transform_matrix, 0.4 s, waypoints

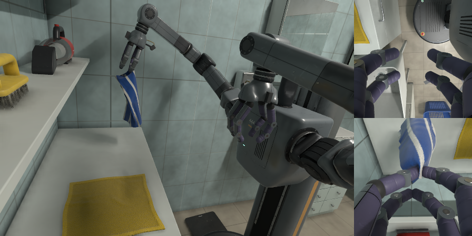R 599 -462 1300, 35 0 -94, 0 100 0, 0, tips 22 3 173, 22 22 174, -22 4 177, -22 -8 177. L 260 90 1188, 4 0 -100, -100 8 -4, 46, tips 22 32 176, 22 -32 176, -22 -32 176, -22 33 176. Camera 690 588 1445, -32 -88 -35, -95 30 11
right matrix: -0.938 0.000 0.346 0.599 -0.001 1.000 -0.003 -0.462 -0.346 -0.003 -0.938 1.300; gripper: 0.000; thumb: 0.022 0.003 0.173; index: 0.022 0.022 0.174; middle: -0.022 0.004 0.177; ring: -0.022 -0.008 0.177
left matrix: -0.079 -0.996 0.042 0.260 -0.997 0.079 0.000 0.090 -0.003 -0.042 -0.999 1.188; gripper: 0.046; thumb: 0.022 0.032 0.176; index: 0.022 -0.032 0.176; middle: -0.022 -0.032 0.176; ring: -0.022 0.033 0.176

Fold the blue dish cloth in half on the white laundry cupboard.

right thumb: 0.022 0.022 0.162; index: 0.022 -0.008 0.161; middle: -0.022 -0.033 0.153; ring: -0.022 0.029 0.154
left thumb: 0.022 0.033 0.176; middle: -0.022 -0.033 0.176
